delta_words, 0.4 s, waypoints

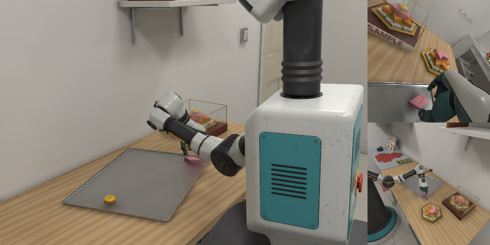R 22 553 1348, 0 100 0, 79 0 62, 28, tips 15 17 124, 15 77 126, 7 44 74, -10 41 66, -22 39 60. Base. Camera 610, -1 32 95, 100 2 0

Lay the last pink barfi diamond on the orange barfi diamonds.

R left 1 down 20 tipaway 1 open 1t500500500i500500500m500500500r500500499l500500500 B500500500
